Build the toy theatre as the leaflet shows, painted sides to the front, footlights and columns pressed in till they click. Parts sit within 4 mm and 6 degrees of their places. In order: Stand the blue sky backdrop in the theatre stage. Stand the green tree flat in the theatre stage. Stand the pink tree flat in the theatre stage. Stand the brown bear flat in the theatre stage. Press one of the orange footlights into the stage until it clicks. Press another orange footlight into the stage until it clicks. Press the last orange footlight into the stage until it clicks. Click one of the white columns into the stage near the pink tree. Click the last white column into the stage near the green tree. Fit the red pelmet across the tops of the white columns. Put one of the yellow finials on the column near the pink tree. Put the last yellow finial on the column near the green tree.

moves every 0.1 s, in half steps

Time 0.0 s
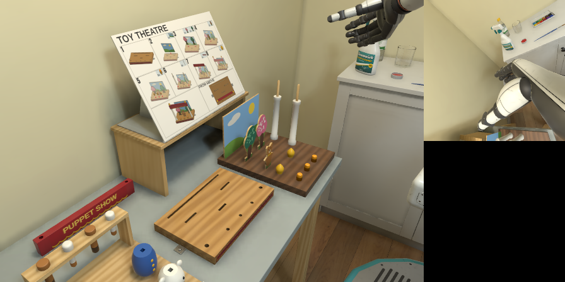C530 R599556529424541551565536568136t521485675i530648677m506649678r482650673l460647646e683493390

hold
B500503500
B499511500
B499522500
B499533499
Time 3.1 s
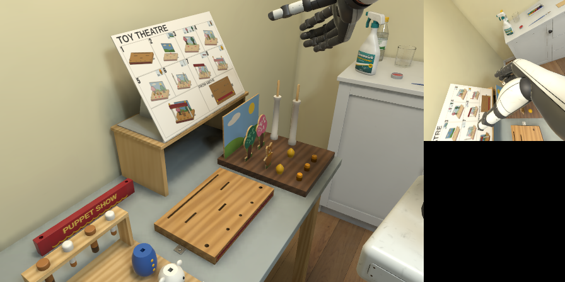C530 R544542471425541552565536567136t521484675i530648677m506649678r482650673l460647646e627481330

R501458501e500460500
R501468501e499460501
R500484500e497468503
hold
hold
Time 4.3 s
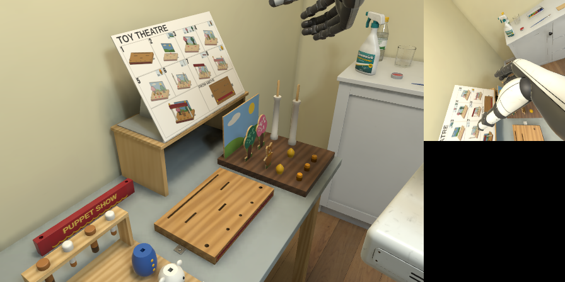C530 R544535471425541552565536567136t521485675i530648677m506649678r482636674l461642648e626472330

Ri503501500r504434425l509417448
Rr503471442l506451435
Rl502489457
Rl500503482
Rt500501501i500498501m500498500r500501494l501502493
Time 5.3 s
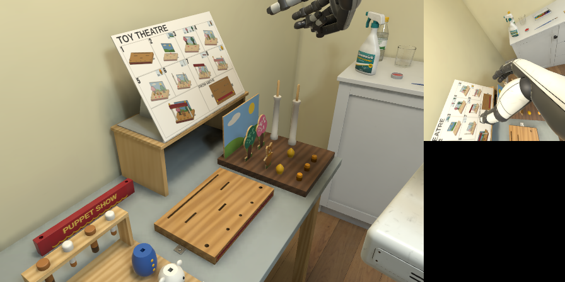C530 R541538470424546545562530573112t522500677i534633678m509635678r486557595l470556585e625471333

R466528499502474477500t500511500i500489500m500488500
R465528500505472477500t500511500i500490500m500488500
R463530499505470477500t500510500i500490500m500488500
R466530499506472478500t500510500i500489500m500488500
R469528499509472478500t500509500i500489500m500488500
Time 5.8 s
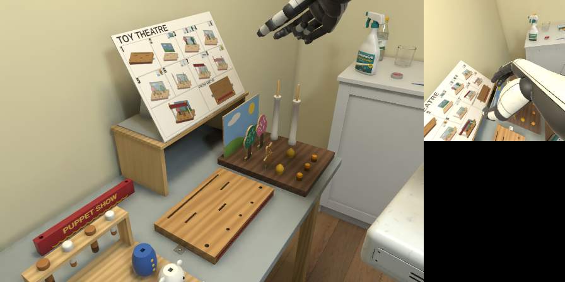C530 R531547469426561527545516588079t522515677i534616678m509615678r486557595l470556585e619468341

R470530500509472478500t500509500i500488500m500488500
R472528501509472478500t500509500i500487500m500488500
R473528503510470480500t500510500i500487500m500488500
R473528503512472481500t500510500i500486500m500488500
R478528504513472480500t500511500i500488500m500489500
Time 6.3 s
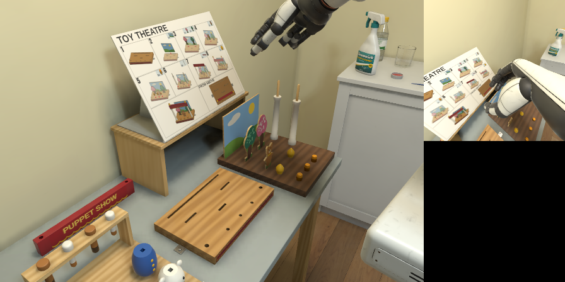C530 R523557469434574514521500598045t522530677i534596679m509596678r486557595l470556585e613466350

R479528505513472480500t500511500i500493500m500495500
R479526508515474481500t500512500i500496500m500496500
R481526509515474481500t500505499i499496499m500496499r500500498l500500499
R484528512517474481500i500499500m500499500r500500499l500499500
R485528513517474481500t500502500m501500500l500500501
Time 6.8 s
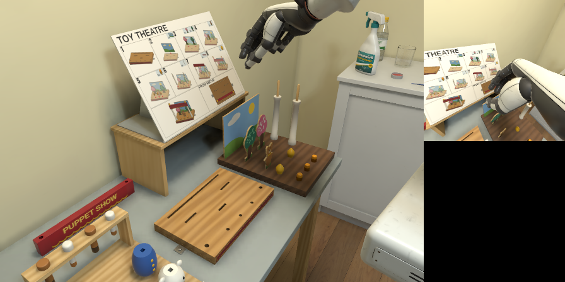C530 R518565470446584510496486599023t522543677i533587678m509588678r486557594l470556584e607466359

R487528515520476481500i500501500m500501500l500500501
R488528516520478481500
R490528518522478482500
R491528519523478480500
R494528522523478480500t499500500
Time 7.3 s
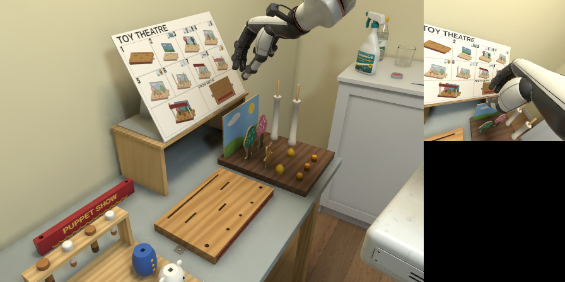C530 R515574476462591516467471590022t522545677i533588678m509588678r486557594l470555585e601467368

R494530522522480479500
R495530523522480479500
R497530524524480479500
R501530525524482479500
R501530525524484479500
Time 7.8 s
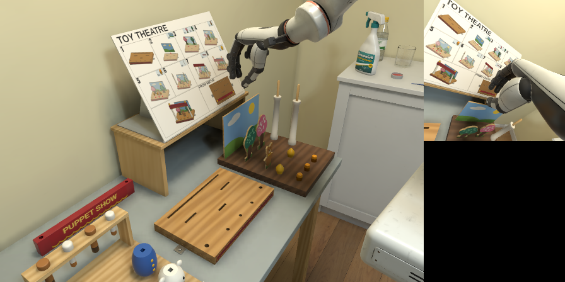C530 R514582482476593528446463576022t521545677i533588678m509588678r486557594l470555585e595469377

R501530528524484476500
R504530528524484476500
R506528529524484476500
R509528529524486476500
R510528531524488476500
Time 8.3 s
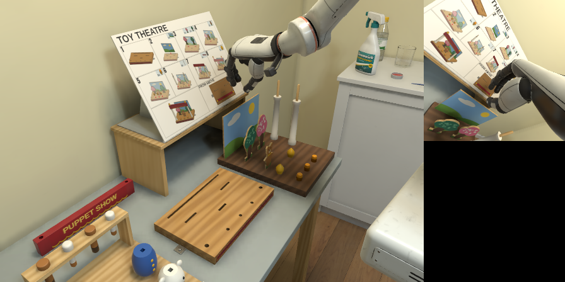C530 R516591493493588548425464555022t521545677i533588678m509588678r486557594l470555585e589472386

R511528529523488475500
R513528528523488475500
R513530525521490476500
R512534519517492481500
R509538514512494487500
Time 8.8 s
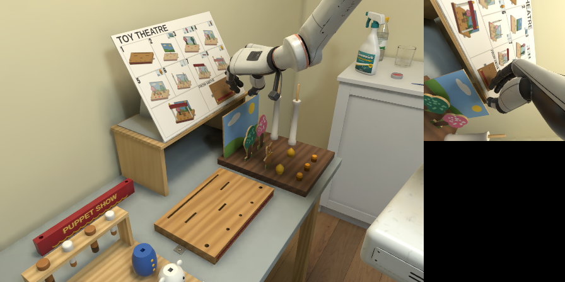C530 R519599501505578563413472542022t521545677i533588678m509588678r486557594l470555585e584477394

R506538508507498493500
R503532503503500497500
R501520499
R503510497
R501502499
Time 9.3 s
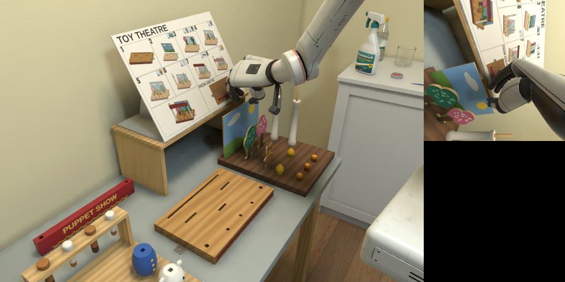C530 R520607502508574566411475539022t521545677i533588678m509588678r486557594l470555585e580481399

hold
hold
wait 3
R503498497
R504496496
hold
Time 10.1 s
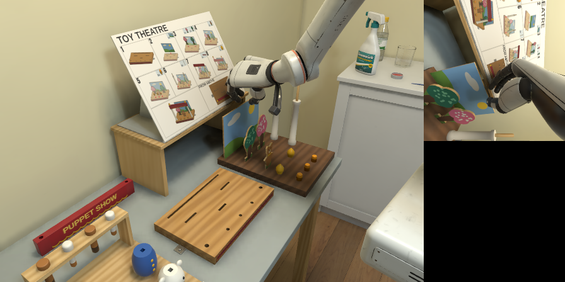C530 R520607502508575566411475539022t521545677i533588678m509588678r486557594l470555585e580481399

hold
hold
R497502503
R493508505500498500500
R493518505
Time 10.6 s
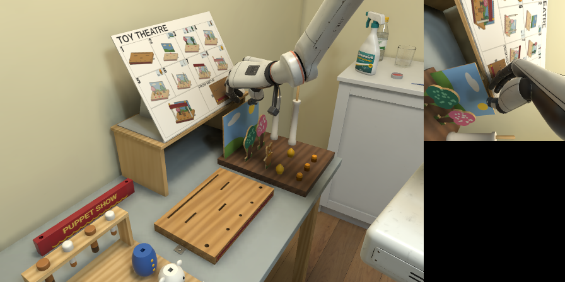C530 R519609503508575566411475538022t521545677i533588678m509588678r486557594l470555585e580482400

R499526501t500504500i500497500m500498500
R503526497t500503499i500499500m500499500l501500499
R508522494t501510498i500495499m500496499r500501497l501501497
R510514492t500501500i500499500m500501500r500501500l501500500
R508510494t500506499i500497499m500498499r500500499l500500499
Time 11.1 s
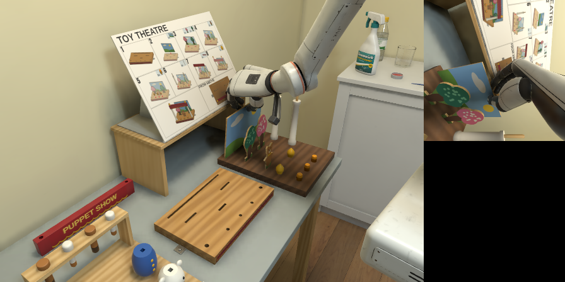C530 R520615502507575566411475538013t522551676i533584678m509586677r486557593l470556584e578485404

R504506496t501510497i499495498m500495498r500501496l500500497
Rt501512496i499494498r500500496l501500496
R501498499t499494501i501502501m500500501r500500502l500500502
Rt499491503i501505502
Rm500499502
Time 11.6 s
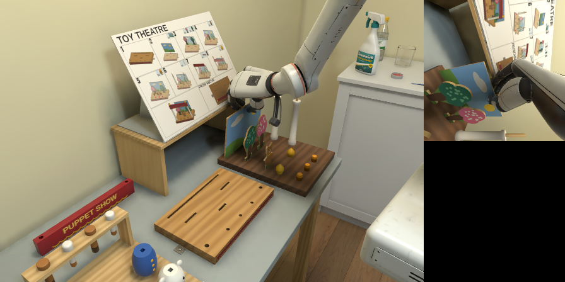C530 R520615502507575566411475538013t521550676i534585678m509584677r486557593l469556584e578485404

Ri500502500
Rt500499500m500496501
Rm500495500
Rm500495500
Rm500494500
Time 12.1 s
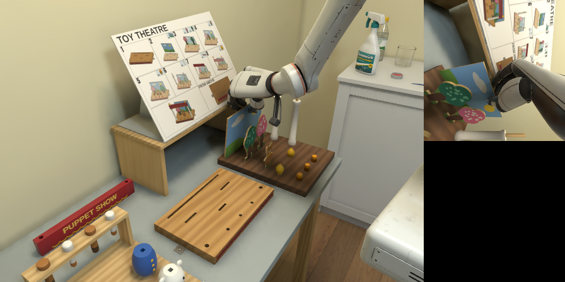C530 R520615502507575566411475538011t521548677i534586678m509577678r486557593l469556585e578485404

Rt500504499i500499500m500499499
Rt501513497i499495499m500496497r500500497l501500497
Rt502520493i498491497m500493495r500500496l501501496
Rt502520493i498491497m499491495r500500496
Rt502517494i499494498m499489495r500500496l501501496
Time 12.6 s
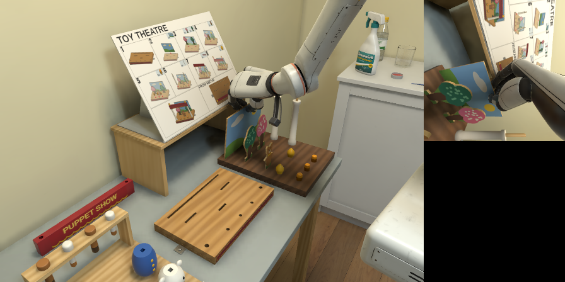C530 R520615502507575566411475538001t522556675i532579676m509576677r486557589l470557581e578485404

Rr500500496
R503494503500502497500r500501496l501501497
R502490507498506493500m499488495r500501496l500501497
R502484510497512489500r500501496l500501497
R502482510494516486500
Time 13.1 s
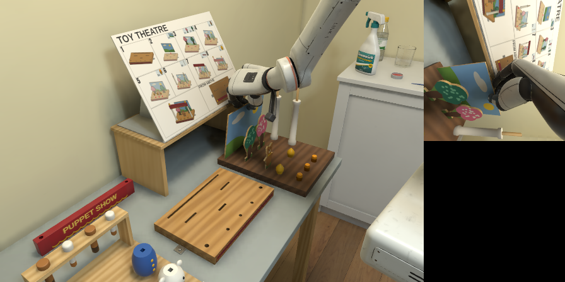C530 R521614504516575564412482544000t522555675i532578676m509576678r486558583l470558575e577484403

R496478504492516485500t501517494i500496499m499488494r499501497l500501497
R493474499489516485500
R490466493489512488500
R487460491493506493500t501518494i499496499r500502498l500501499
R483458480
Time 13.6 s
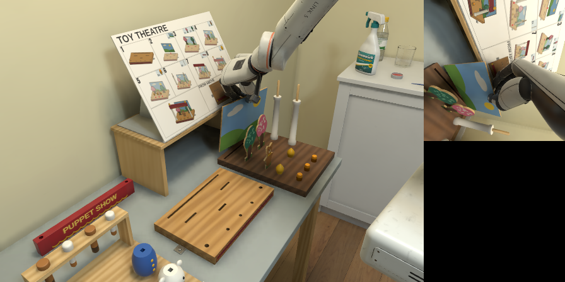C530 R520607503530578555416495553000t522555675i533579676m508574677r486559580l469559573e576481397

R477462466499502499500
R467472444
R457484426501500499500t500517494i499493498r499501499
R452494413503500497500
R450498409503500497500
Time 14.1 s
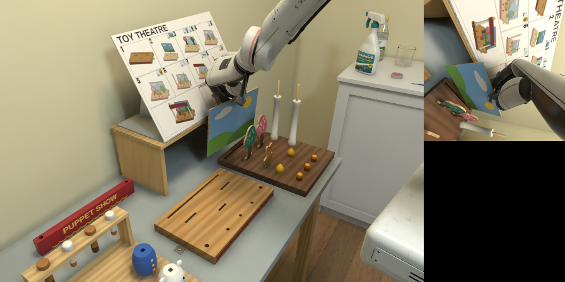C530 R508601485531577555416495554000t522555676i532579677m508574677r485561579l469560572e575477387

R450500409
R450500409501500499500
R450502409503500497500
R450502409
R449502408501500499500
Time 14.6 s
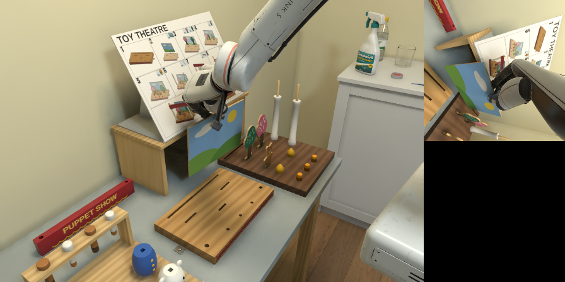C530 R495602462532575557416495553000t522555676i532579677m508574677r485561579l469560572e569477378

R449500411503500497500
R450500409
R453500412
R456506420501500499500
R464510432t499517494i499494497m500490495
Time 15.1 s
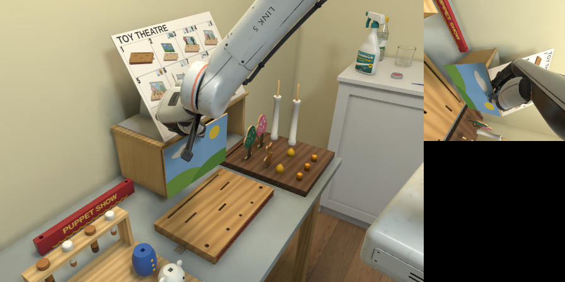C530 R480603436533573559416495553000t522555676i532579677m508574677r485561579l469560572e561480369

R476516454500500497500
R489516476
R498512490
R501504496
R503500500
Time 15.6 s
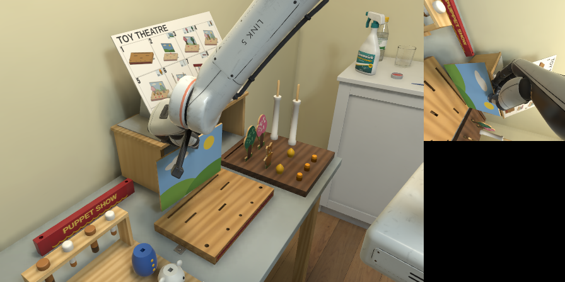C530 R478606431534573559416496553000t522555676i532579676m510574677r485561579l469560572e557482367

hold
hold
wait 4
R503498503
hold
hold
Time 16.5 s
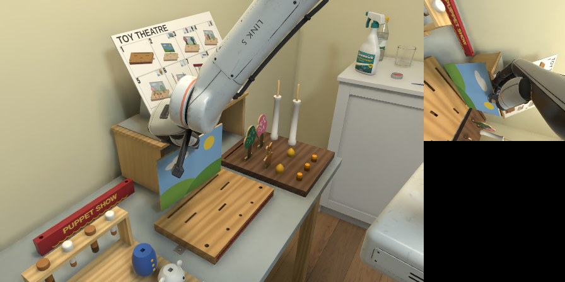C530 R478606432534573559416496553000t522555676i532579676m510574677r485561579l469560572e557482367

hold
R503496500499498499500
R501496501498492496500t498517494
R500496503497488492500
R499496501495486490500
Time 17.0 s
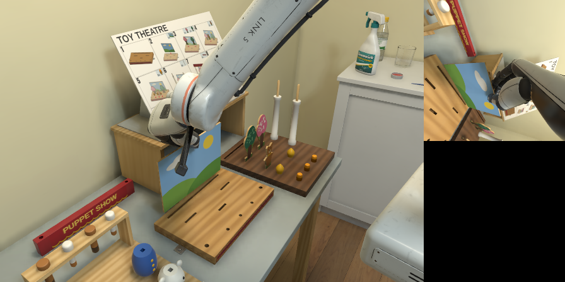C530 R478606432534573560413499550000t522555676i532579676m510574677r485561579l469560572e558482367

R497496503497486492500
R500496503498490496500
R503498503499496499500
hold
hold
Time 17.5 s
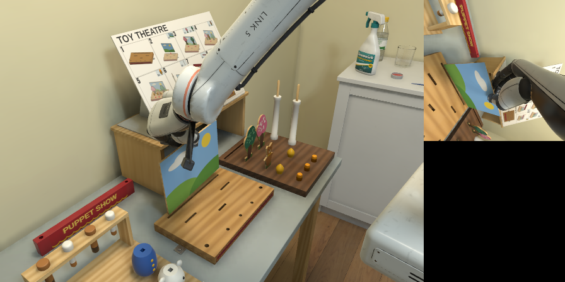C530 R477606433533572561410505543000t522555676i532579676m510574677r485561579l469560572e559481368

hold
R503498497500498500500
R503498497499498499500
R501498499
R501498499499500499500
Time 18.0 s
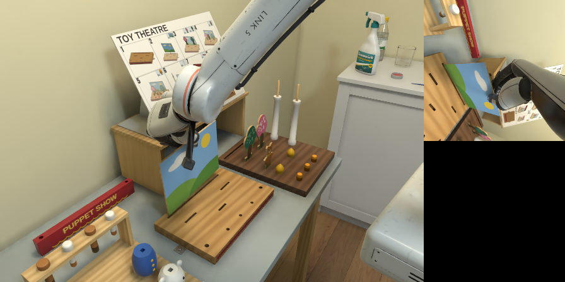C530 R477606432533572561409506542000t522555676i532579676m510574677r485561579l469560572e559481368

R503502500
R503504500
R503504500
R503504500
R503506500
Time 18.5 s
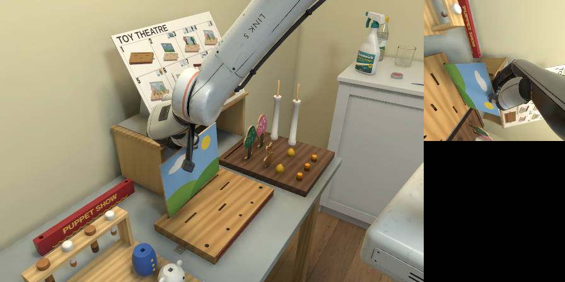C530 R477608432533573560409507542000t522555676i532579676m510574677r485561579l469560572e558482368

R503506500
R503504500t497517494
hold
hold
hold
R503488500
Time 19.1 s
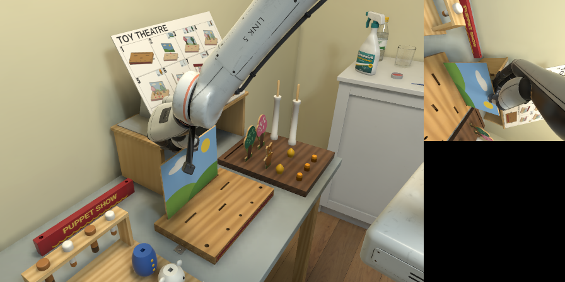C530 R477609432533573560409507542000t522555676i532579676m510574677r485561579l469560572e557482369

R503480500
hold
hold
hold
hold
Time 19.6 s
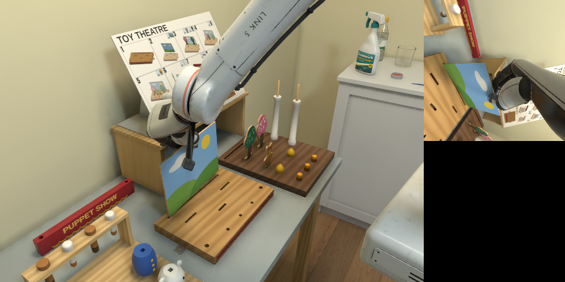C530 R477607432533573560409507542000t522555676i532579676m510574677r485561579l469560572e559481368

R503498500
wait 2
R501498499501502499500
hold
R500496500503502500500
R501496501
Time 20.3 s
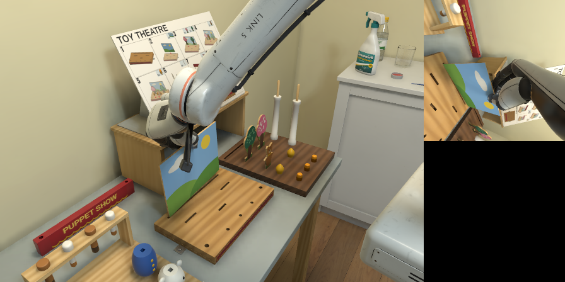C530 R477607432535572561410507543000t522555676i532579676m510574677r485561579l469560572e558482368

hold
R503500500
R503504500
R503506500
R503506500
